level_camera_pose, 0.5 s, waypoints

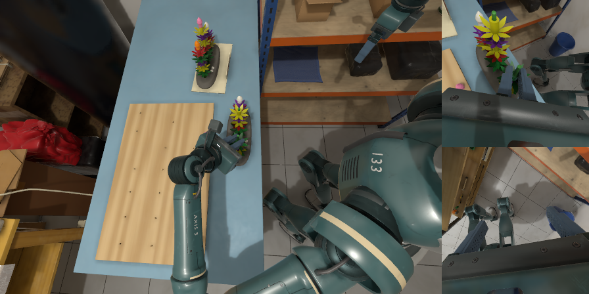R 404 481 472, 0 100 0, 74 0 68, 110. L 3 537 210, 53 64 56, 72 0 -69, 12. Base. Camera 681, -8 94 33, 100 9 0
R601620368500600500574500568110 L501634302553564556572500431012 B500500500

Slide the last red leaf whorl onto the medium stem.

L500634302553564555572499431030
